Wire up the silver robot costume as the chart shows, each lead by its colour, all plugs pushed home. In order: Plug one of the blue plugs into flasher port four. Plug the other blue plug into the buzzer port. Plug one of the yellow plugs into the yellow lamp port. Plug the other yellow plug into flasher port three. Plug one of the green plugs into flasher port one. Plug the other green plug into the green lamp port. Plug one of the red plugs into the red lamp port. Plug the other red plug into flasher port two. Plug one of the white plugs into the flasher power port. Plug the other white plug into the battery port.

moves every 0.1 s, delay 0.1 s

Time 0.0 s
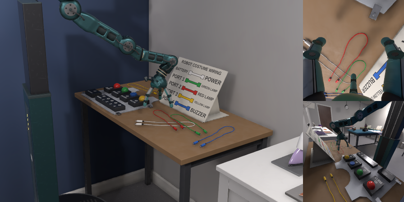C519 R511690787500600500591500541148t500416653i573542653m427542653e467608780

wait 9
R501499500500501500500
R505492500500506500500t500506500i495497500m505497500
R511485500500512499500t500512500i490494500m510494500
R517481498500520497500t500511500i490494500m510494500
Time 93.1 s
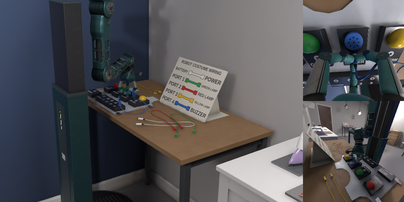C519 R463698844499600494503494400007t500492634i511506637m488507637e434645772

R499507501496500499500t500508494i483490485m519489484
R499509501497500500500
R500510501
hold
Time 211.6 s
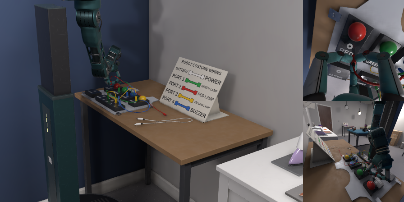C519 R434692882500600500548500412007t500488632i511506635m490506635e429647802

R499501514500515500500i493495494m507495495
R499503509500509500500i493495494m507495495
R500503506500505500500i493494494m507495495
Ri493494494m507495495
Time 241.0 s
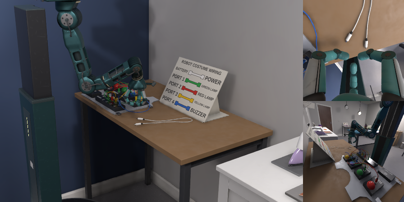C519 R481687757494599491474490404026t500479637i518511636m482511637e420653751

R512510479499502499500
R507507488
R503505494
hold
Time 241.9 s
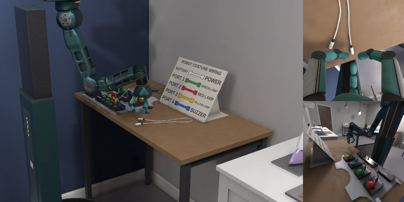C519 R487692747494599491471489405026t500479637i518511636m482511637e424652748

R496514499501501508500
R494523498501500512500
R492529497501500515500
R492529498501500513500
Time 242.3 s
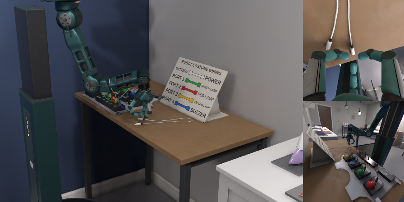C519 R485699746481598492472486405026t500479637i518511636m482511637e427651747

R493524498501500509500
R495516499
R497509499
hold
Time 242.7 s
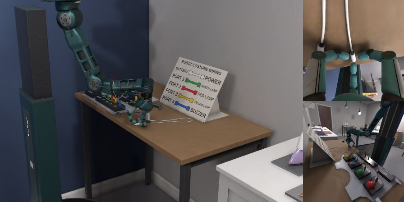C519 R482708745470595493474484405026t500479637i518511636m482511637e431650746

hold
hold
R500501500t500502501i498499501m503498500
Rt500504501i496498501m505497500
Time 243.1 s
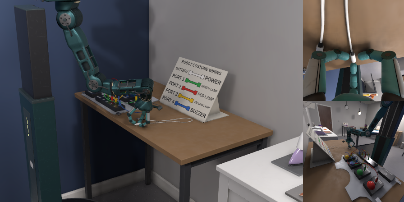C519 R482708745470595493473485405025t500480636i518511636m482511637e430650746

Rt500504500
Rt500504500i496497500m504497500
Rt500504500i495497500m500500501
Rt500499500i495497500
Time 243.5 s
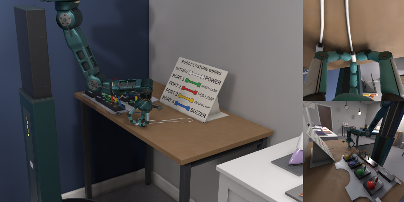C519 R482708745470595493473484405014t500485637i513507637m486508636e430650746

Ri495497500
Rt500502498i498499498m502499499
Rt500505497i497498496m505497497
Rt500505498
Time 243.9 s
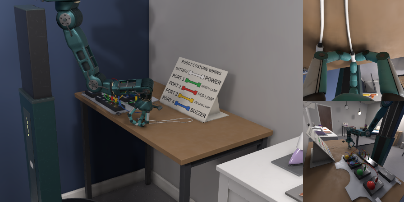C519 R482708745470595493473484405014t500484636i511506637m485508636e430650746

hold
Rt500503499
Rm504497499
Rm504497499
hold
R500499501i495497496m504497498
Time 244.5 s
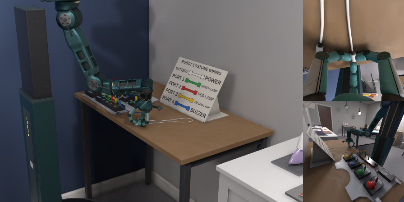C519 R482708745470595493473484405012t500486636i512507636m486508635e430650746

R501489505500500499500t500503498m504497498
R502477512500501498500i495497497m503498499
R503464525500501496500t500502499i496498497m502498499
R502457537500500495500
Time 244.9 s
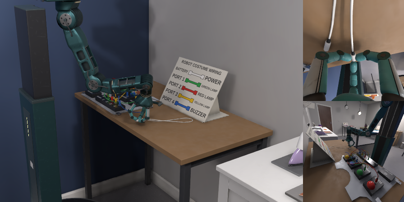C519 R483702749472596493472485405012t500486636i512507637m487507636e429650747

R502459547501500495500i495497496m503498498
R501466554501500495500t500503498m503498498
R499475559502499495500m503497498
R495482561502498495500
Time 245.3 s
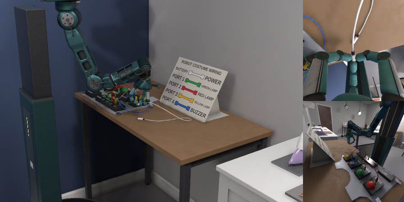C519 R483685772481598494472488405012t500486636i512507637m487507636e428651755

R490488562502497495500
R485492562502496494500i494496496
R479495561503495494500
R474497559503494495500
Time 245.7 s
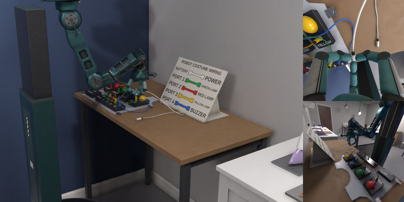C519 R479681795489599495476492403012t500486636i512507637m488507636e426651761

R468499556504494495500
R464499554504494495500
R463500552504494495500
R463501551504494495500
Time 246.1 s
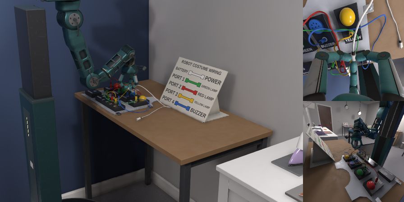C519 R463680822497600499485498401012t500486636i512507637m487507636e417653768

R463504551504493494500t500504498m504498497
R463509550504493494500
R463517544505492494500
R465523535505491494500
